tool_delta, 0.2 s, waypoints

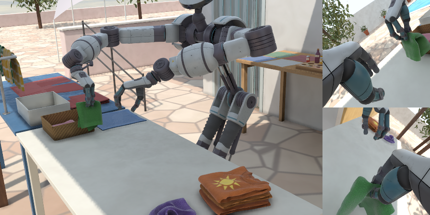R -395 552 1893, 3 100 -7, 51 -8 -86, 1, tips 22 42 154, 31 64 155, 6 64 154. L -191 536 1749, -34 94 -4, 93 34 11, 44, tips 21 -26 153, 29 -90 155, 6 -90 154. Base. Camera 747, -2 30 95, 100 5 0

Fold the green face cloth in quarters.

R499499500500500500499t504539483i497474487m501487493 L501499501500500500501t500500500i500500500m500500500 B500501500
